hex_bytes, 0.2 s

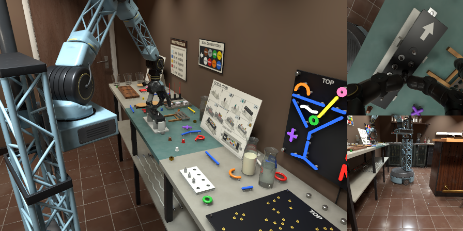R -108 541 1471, -1 100 1, 61 0 80, 4, tips 0 -15 158, 30 94 176, 0 12 160, -30 95 176. Base. Camera 1554, 0 37 93, 100 0 0

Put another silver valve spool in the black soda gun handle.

7FD809845800800800FFF800800800800800800800800800800800800800800800
